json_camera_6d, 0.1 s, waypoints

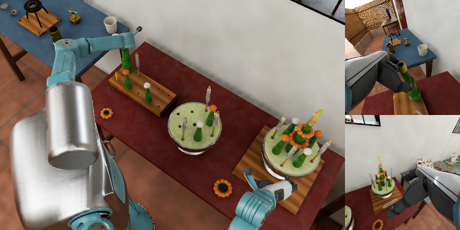R 298 202 1026, -4 -8 100, 100 -3 3, 96, tips 15 -12 123, 21 106 124, 4 106 125. L -252 -358 1708, 18 16 97, 88 41 -23, 29, tips 21 -15 125, 21 -78 126, 5 -40 64. Camera 1533, 1 -51 -86
{"right": {"position": [0.298, 0.202, 1.026], "rotation": [-0.025, -0.996, -0.080, 0.999, -0.027, 0.033], "gripper": 0.096, "thumb": [0.015, -0.012, 0.123], "index": [0.021, 0.106, 0.124], "middle": [0.004, 0.106, 0.125]}, "left": {"position": [-0.252, -0.358, 1.708], "rotation": [0.436, -0.897, 0.072, 0.883, 0.410, -0.229], "gripper": 0.029, "thumb": [0.021, -0.015, 0.125], "index": [0.021, -0.078, 0.126], "middle": [0.005, -0.040, 0.064]}}

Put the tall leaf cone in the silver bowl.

{"right": {"position": [0.298, 0.202, 1.026], "rotation": [-0.025, -0.996, -0.082, 0.999, -0.028, 0.034], "gripper": 0.096, "thumb": [0.015, -0.012, 0.123], "index": [0.021, 0.106, 0.124], "middle": [0.004, 0.106, 0.125]}, "left": {"position": [-0.252, -0.359, 1.707], "rotation": [0.435, -0.898, 0.071, 0.883, 0.410, -0.229], "gripper": 0.009, "thumb": [0.021, -0.031, 0.125], "index": [0.022, -0.070, 0.126], "middle": [0.005, -0.040, 0.064]}}
